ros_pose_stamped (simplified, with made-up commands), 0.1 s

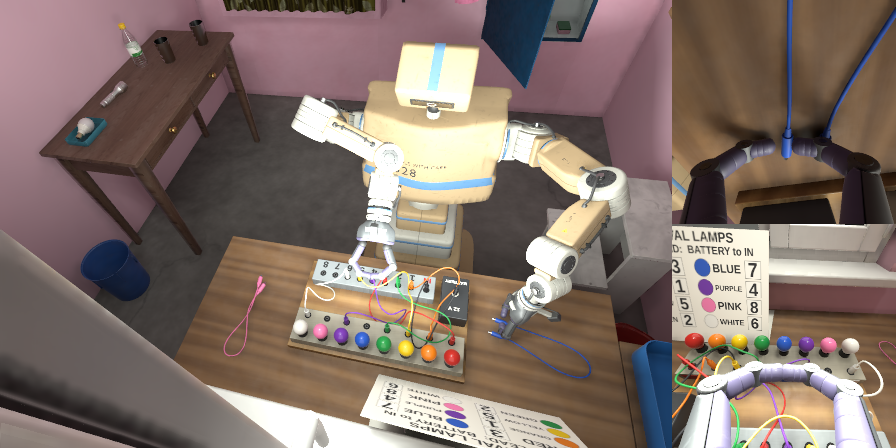R 538 -91 190, 84 0 -55, 0 -100 0, 0, tips 0 -7 126, 0 4 126. L 491 251 2, -1 -21 -98, 99 -13 1, 16, tips 0 16 129, 0 -17 131. Base. Camera 989 27 1048, -56 -22 -80, -24 97 -10
right_pose: {position: {x: 0.5375, y: -0.0906, z: 0.1904}, orientation: {x: -0.880, y: 0.000, z: -0.476, w: 0.002}}
right_gripper: {position: 0.0000}
right_thumb: {thumb_x: 0.0000, thumb_y: -0.0070, thumb_z: 0.1257}
right_index: {index_x: 0.0000, index_y: 0.0042, index_z: 0.1261}
left_pose: {position: {x: 0.4910, y: 0.2514, z: 0.0022}, orientation: {x: 0.748, y: 0.656, z: -0.073, w: 0.073}}
left_gripper: {position: 0.0159}
left_thumb: {thumb_x: 0.0000, thumb_y: 0.0160, thumb_z: 0.1289}
left_index: {index_x: 0.0000, index_y: -0.0166, index_z: 0.1305}
base: {forward: 0.0000, left: 0.0000, turn_left: 0.000}

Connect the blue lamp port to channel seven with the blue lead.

right_pose: {position: {x: 0.5375, y: -0.0905, z: 0.1908}, orientation: {x: -0.880, y: 0.000, z: -0.475, w: 0.001}}
right_thumb: {thumb_x: 0.0000, thumb_y: -0.0011, thumb_z: 0.1227}
right_index: {index_x: 0.0000, index_y: -0.0064, index_z: 0.1191}
left_pose: {position: {x: 0.4874, y: 0.2517, z: -0.0037}, orientation: {x: 0.749, y: 0.655, z: -0.080, w: 0.064}}
left_gripper: {position: 0.0195}
left_thumb: {thumb_x: 0.0000, thumb_y: 0.0200, thumb_z: 0.1319}
left_index: {index_x: 0.0000, index_y: -0.0171, index_z: 0.1303}
base: {forward: 0.0001, left: 0.0001, turn_left: 0.000}
